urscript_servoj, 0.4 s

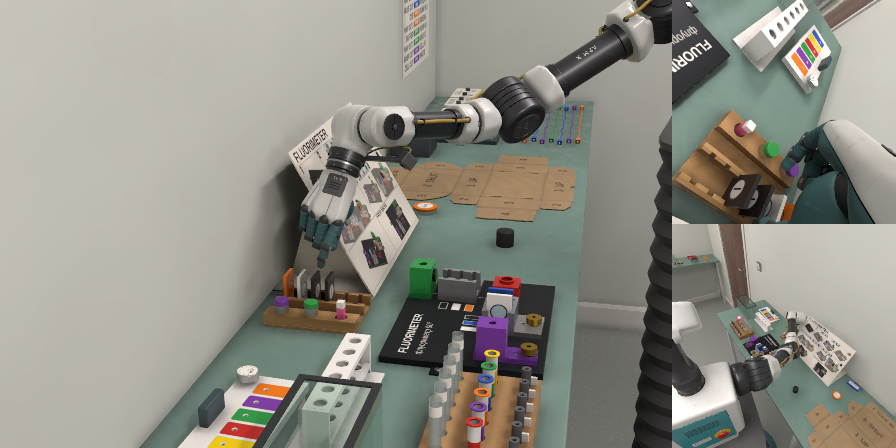R joints 40 43 51 42 -65 -43, 522 -633 96, -4 -25 -97, 98 17 -8, 33, tips 15 14 124, 15 80 125, 7 44 74, -10 40 66, -22 39 59. Torso joints 428. Base. Camera 1820 38 670, -84 -42 -34, -44 90 -3
servoj([0.6950, 0.7565, 0.8881, 0.7330, -1.1280, -0.7443])
rq_move(167)
set_thumb([0.015, 0.014, 0.124])
set_index([0.015, 0.080, 0.125])
set_middle([0.007, 0.044, 0.074])
set_ring([-0.010, 0.040, 0.066])
set_little([-0.022, 0.039, 0.059])
set_torso([0.428])
set_base([0.000, 0.000, 0.0000])

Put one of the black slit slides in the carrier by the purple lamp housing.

servoj([0.6957, 0.7404, 0.8392, 0.7440, -1.0904, -0.7914])
set_thumb([0.016, 0.014, 0.124])
set_ring([-0.010, 0.040, 0.065])
set_little([-0.021, 0.039, 0.059])
